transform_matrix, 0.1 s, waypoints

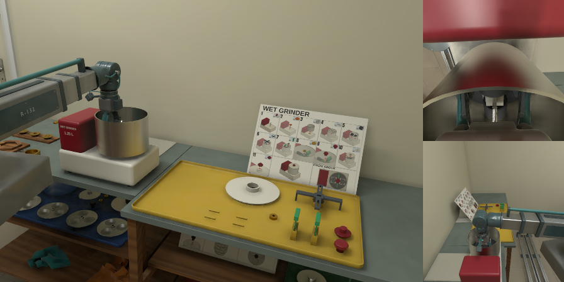R 186 569 174, 0 0 -100, 21 98 0, 59. Base. Camera 722 -640 654, -11 92 -37, 99 14 5
matrix: -0.978 0.209 0.001 0.186 0.209 0.978 -0.001 0.569 -0.001 -0.001 -1.000 0.174; gripper: 0.059
base: 0.000 0.000 0.000

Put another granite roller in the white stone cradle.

matrix: -0.978 0.209 0.001 0.186 0.209 0.978 0.000 0.569 -0.001 0.001 -1.000 0.162; gripper: 0.049
